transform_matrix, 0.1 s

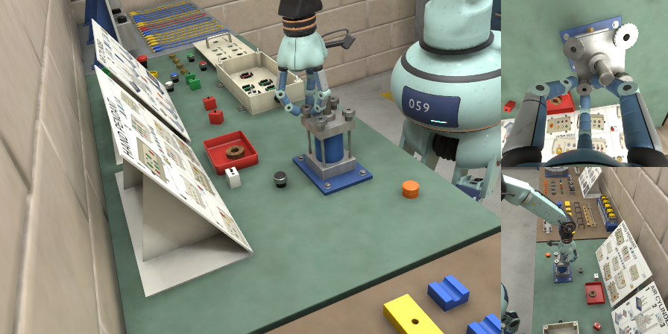R 449 -78 148, 0 0 -100, 91 41 0, 25, tips 0 -20 146, 19 9 147, -17 12 146. Base. Camera 1046 455 546, -52 -65 -55, -71 69 -15
matrix: -0.409 0.913 0.003 0.449 0.913 0.409 0.000 -0.078 -0.001 0.002 -1.000 0.148; gripper: 0.025; thumb: 0.000 -0.020 0.146; index: 0.019 0.009 0.147; middle: -0.017 0.012 0.146
base: 0.000 0.000 0.000

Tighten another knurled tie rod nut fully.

matrix: -0.442 0.897 0.003 0.449 0.897 0.442 0.000 -0.078 -0.001 0.002 -1.000 0.148; gripper: 0.019; thumb: 0.000 -0.017 0.147; index: 0.014 0.008 0.147; middle: -0.016 0.009 0.147
